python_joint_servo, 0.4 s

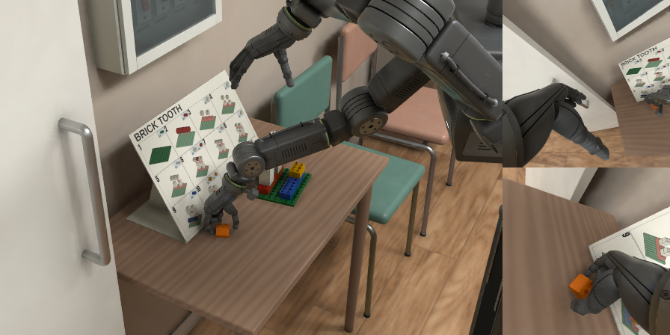R joints 32 9 -34 50 21 -48 8, 581 -133 17, -16 -4 -99, 96 22 -17, 32, tips 12 9 104, 12 70 105, 5 37 62, -8 34 55, -18 33 50. L joints 139 28 -116 117 90 -68 86, 471 54 519, 0 0 -100, -100 0 0, 81, tips 13 10 103, 18 -89 104, 3 -90 105, -11 -90 102, -24 -88 86. Torso joints 814. Base. Camera 387 1161 1058, 8 -83 -55, -100 -10 0
right.servo_j([0.565, 0.153, -0.591, 0.868, 0.363, -0.834, 0.146])
right.gripper.move(0.032)
right.move_thumb(0.012, 0.009, 0.104)
right.move_index(0.012, 0.070, 0.105)
right.move_middle(0.005, 0.037, 0.062)
right.move_ring(-0.008, 0.034, 0.055)
right.move_little(-0.018, 0.033, 0.050)
left.servo_j([2.417, 0.494, -2.020, 2.039, 1.573, -1.179, 1.504])
left.gripper.move(0.081)
left.move_thumb(0.013, 0.010, 0.103)
left.move_index(0.018, -0.089, 0.104)
left.move_middle(0.003, -0.090, 0.105)
left.move_ring(-0.011, -0.090, 0.102)
left.move_little(-0.024, -0.088, 0.086)
torso.move(0.814)
base.move(0.000, 0.000, 0.000)

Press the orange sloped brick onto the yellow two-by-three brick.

right.servo_j([0.566, 0.151, -0.592, 0.860, 0.364, -0.833, 0.144])
right.gripper.move(0.023)
right.move_thumb(0.012, 0.016, 0.104)
right.move_index(0.012, 0.065, 0.105)
right.move_middle(0.005, 0.037, 0.063)
right.move_little(-0.018, 0.033, 0.049)
left.servo_j([2.417, 0.494, -2.020, 2.038, 1.574, -1.179, 1.504])
